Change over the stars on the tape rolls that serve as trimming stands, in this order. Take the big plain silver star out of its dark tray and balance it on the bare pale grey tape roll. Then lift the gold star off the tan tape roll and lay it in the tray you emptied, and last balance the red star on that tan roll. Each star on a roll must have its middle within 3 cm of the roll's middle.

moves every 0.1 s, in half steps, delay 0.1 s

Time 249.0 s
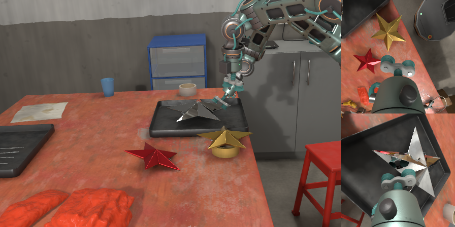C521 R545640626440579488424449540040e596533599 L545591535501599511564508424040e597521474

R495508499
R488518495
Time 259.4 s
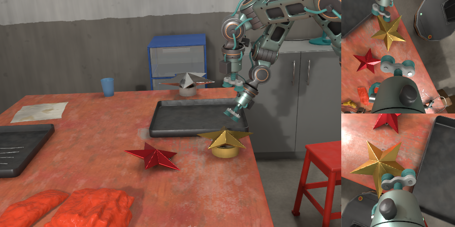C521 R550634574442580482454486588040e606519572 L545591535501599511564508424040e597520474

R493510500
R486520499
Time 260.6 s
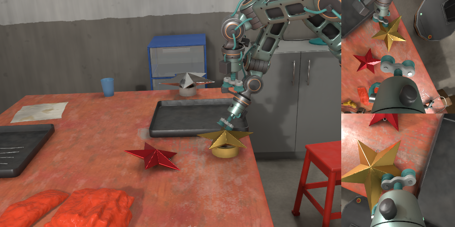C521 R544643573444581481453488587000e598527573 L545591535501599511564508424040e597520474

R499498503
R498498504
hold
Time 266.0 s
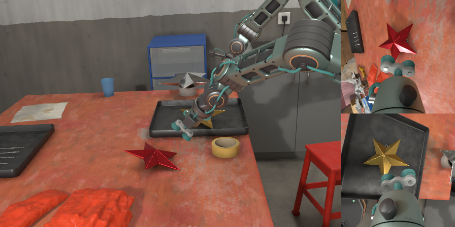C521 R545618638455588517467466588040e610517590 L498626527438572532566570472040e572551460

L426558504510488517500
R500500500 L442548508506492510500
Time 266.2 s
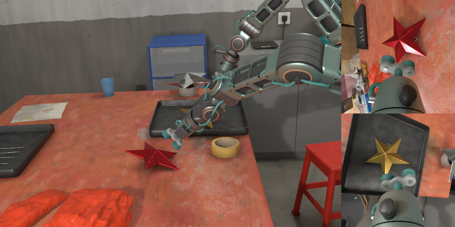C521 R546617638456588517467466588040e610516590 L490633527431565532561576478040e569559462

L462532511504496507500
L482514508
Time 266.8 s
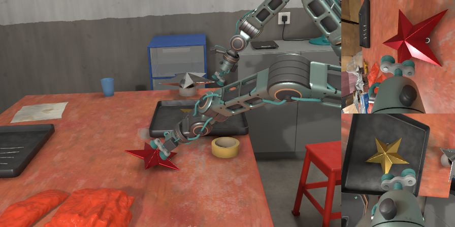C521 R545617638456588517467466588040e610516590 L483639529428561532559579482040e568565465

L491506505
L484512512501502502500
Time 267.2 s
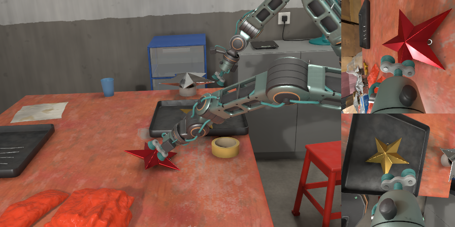C521 R546617638456588517467466588040e610516590 L479642532428560534558579482000e567570468

L478520513
L484514509
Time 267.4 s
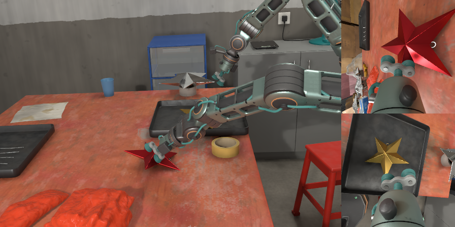C521 R545617638456588517467466588040e610516590 L477644533428560534558580482000e567573471

hold
L498500501
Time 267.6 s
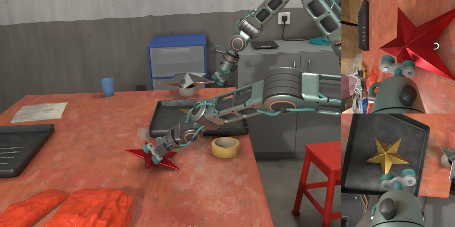C521 R545617638456588517467466588040e610516590 L476645534428561534558579481000e567575472

hold
hold
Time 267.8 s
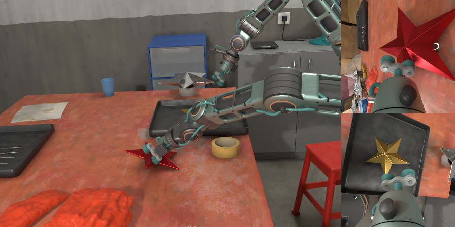C521 R546617638456588517467466588040e610516590 L476645533429562534559578481000e567575472

L498480501
L502460503
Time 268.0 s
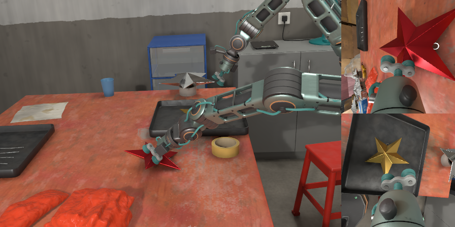C521 R545617638456588517467467588040e610516590 L476642534429562533559578480000e567574472

L513442506
L524434509504498507500
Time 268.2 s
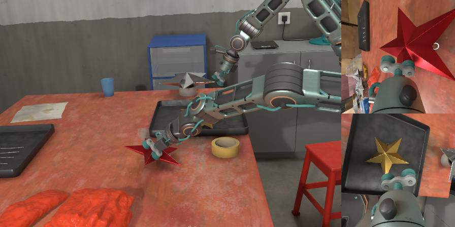C521 R545617638456588517467467588040e610516590 L478635534429562534559578481000e567569471

L525444511
L521462508
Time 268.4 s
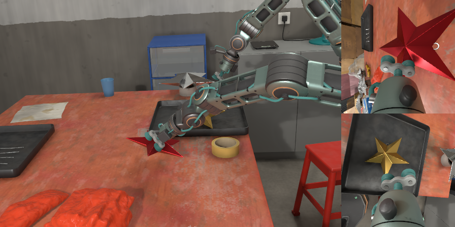C521 R546617638456588517467466588040e610516590 L480631535428561534558579481000e569564470

L512480505
hold
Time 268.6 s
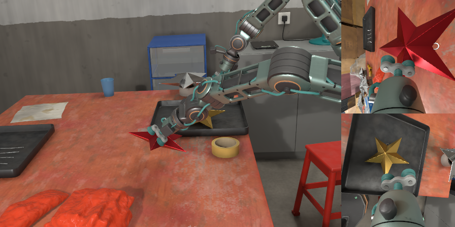C521 R546617638456588517467467588040e610516590 L482628536428561534559579481000e569561470

L498500501
L498500501504498507500
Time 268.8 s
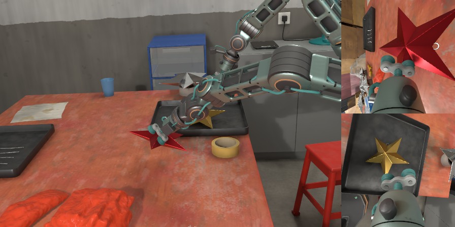C521 R546617638456588517467466588040e610516590 L482628536429561534559579481000e569561470

hold
hold
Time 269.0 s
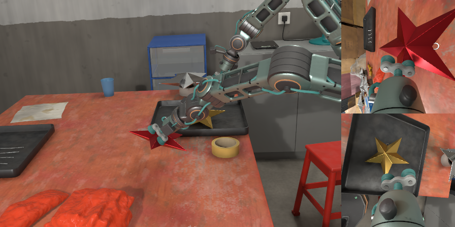C521 R546617638456588517467466588040e610516590 L482628536428561534558579481000e569561469

L516496504501498502500
L536494509500498496500
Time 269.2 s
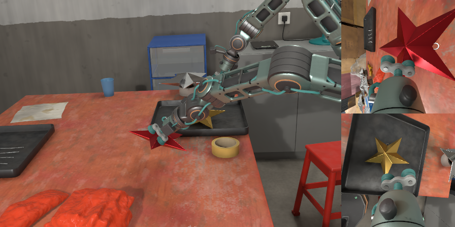C521 R545617638456588517467466588040e610516590 L484628536429562533560578481000e570560469

L560488516499498487500
L577488520499500482500
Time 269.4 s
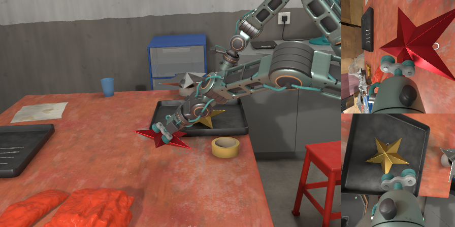C521 R545617638456588517467467588040e610516590 L489627538432566533563575480000e571557469

L587488521498500480500
L595488523498498480500
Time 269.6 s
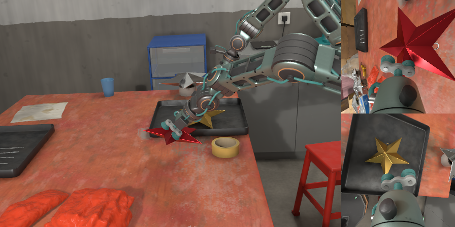C521 R546617638456588517467466588040e610516590 L498626540438572532569569479000e573552469

L599492526499498482500
L600496525501498486500
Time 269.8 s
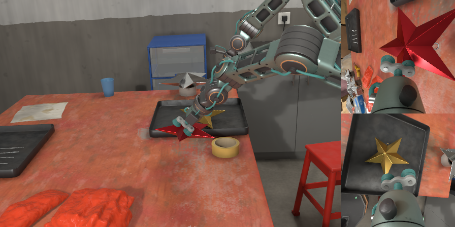C521 R545617638456588517467467588040e610516590 L509625542444577531575563478000e575548469

L600502525504498491500
L600508525506498494500
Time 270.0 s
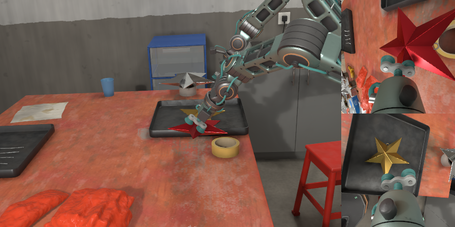C521 R546617638456588517467467588040e610516590 L520625545448580531578559479000e576545469

L595520523508498498500
L581534520508498502500
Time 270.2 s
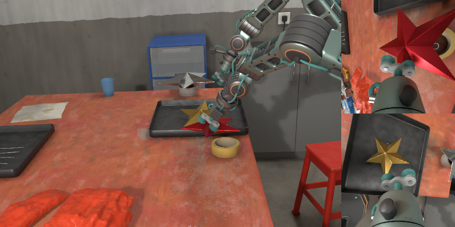C521 R546617638456588517467466588040e610516590 L530627547450580532579557480000e577543469

L552550514506498503500
L526558508
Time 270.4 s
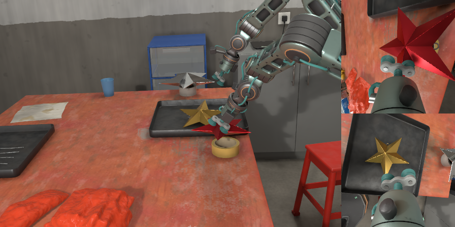C521 R546617638456588517467466588040e610516590 L537632548451580534580557481000e576545471

L508548502
L502532499
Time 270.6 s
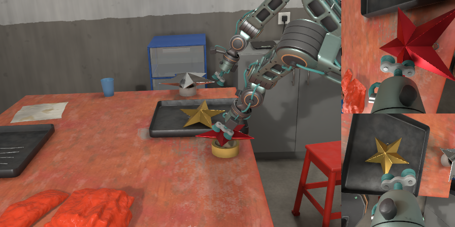C521 R545617638456588517467467588040e610516590 L538638549451580534580557481000e575548472

L500516500
hold
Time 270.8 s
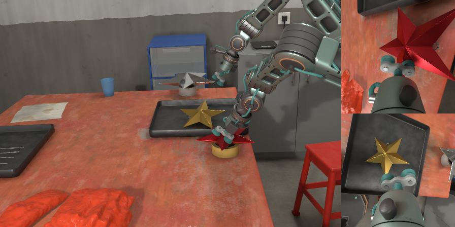C521 R546617637456588517467466588040e610516590 L538640549451580534580557481000e574549472

hold
hold
L500500500498498501530
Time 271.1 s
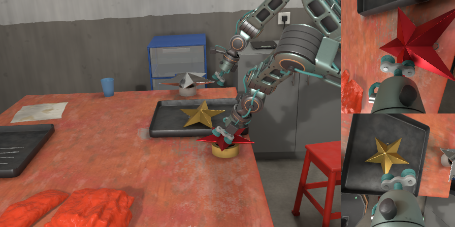C521 R546617638456588517467466588040e610516590 L538640549451580534580557481000e574550472

hold
hold
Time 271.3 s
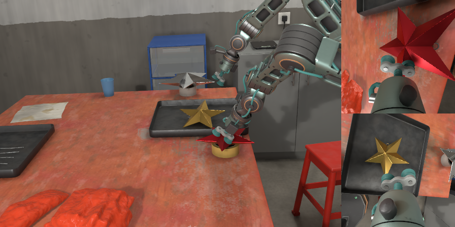C521 R546617638456588517467466588040e610516590 L538640549453581533581555480000e574549473

hold
hold
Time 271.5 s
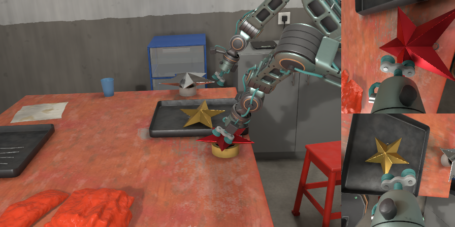C521 R546617638456588517467467588040e610516590 L538640549452581533581556481040e575549473

L500500500
L500500500501500502500
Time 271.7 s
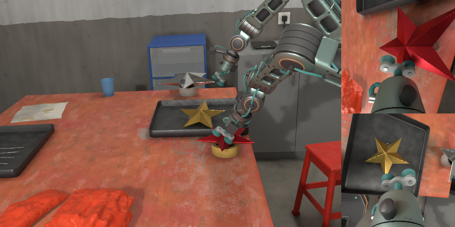C521 R546617638456588517467467588040e610516590 L538640549451581533580557481040e575549473

hold
L502494499
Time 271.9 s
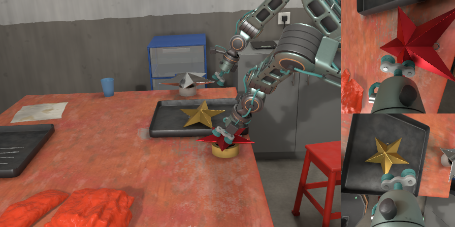C521 R546617638456588517467467588040e610516590 L538640549451580534580557481040e574549473

L507484496
L513470490
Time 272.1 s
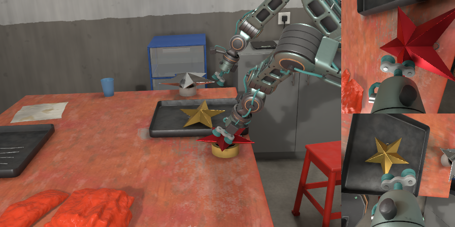C521 R545617638456588517467467588040e610516590 L538638548450580533580557481040e575548472

L521456485499500498500
L529440478497500495500
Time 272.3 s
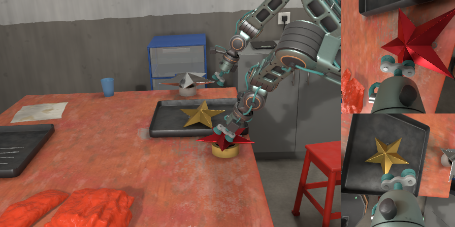C521 R545617638456588517467467588040e610516590 L540634547451580533580557481040e577544470

L536430474495500491500
L539428472493500488500
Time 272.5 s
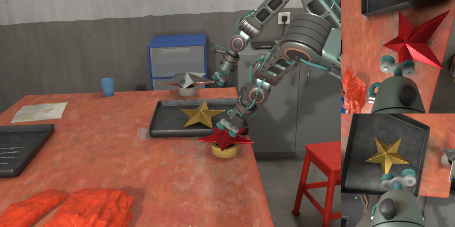C521 R545617638456588517467467588040e610516590 L543628545452582533581555480040e580539467

L537432472492500486500
L530444476490500487500
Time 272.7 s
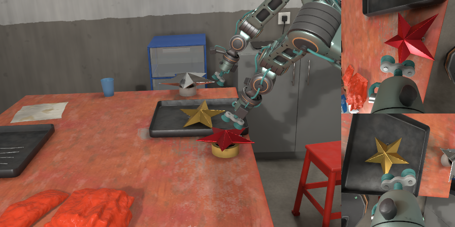C521 R546617638456588517467467588040e610516590 L548619541457585530584550479040e583533463

L523458484492500491500
L513476490496500493500
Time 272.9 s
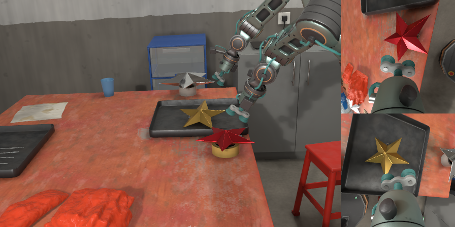C521 R546617638456588517467466588040e610516590 L550615539459587527585547477040e586529462

L505490497
hold
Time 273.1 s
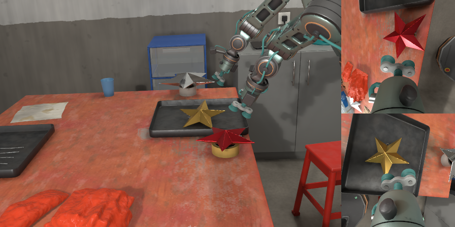C521 R546617638456588517467467588040e610516590 L552613539461588527586545477040e587529461

hold
hold
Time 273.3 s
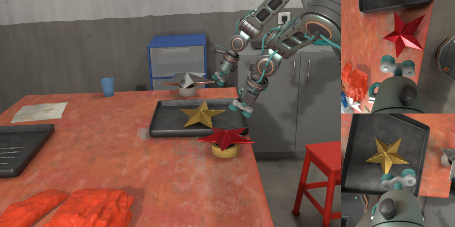C521 R545617638456588517467466588040e610516590 L551613539461588527586545477040e587529461

hold
hold
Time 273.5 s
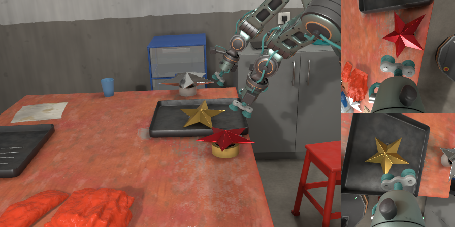C521 R546617638456588517467467588040e610516590 L552613539461588527586545477040e587529461

hold
hold
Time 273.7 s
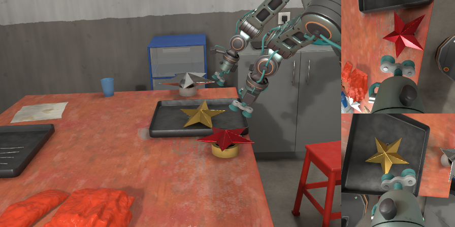C521 R545617638456588517467466588040e610516590 L552613539462588527586545477040e587529461

hold
hold
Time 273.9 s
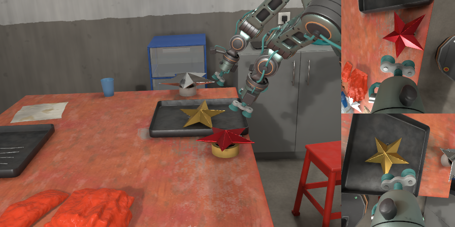C521 R545617638456588517467466588040e610516590 L552613539461588527586545477040e587529461

done
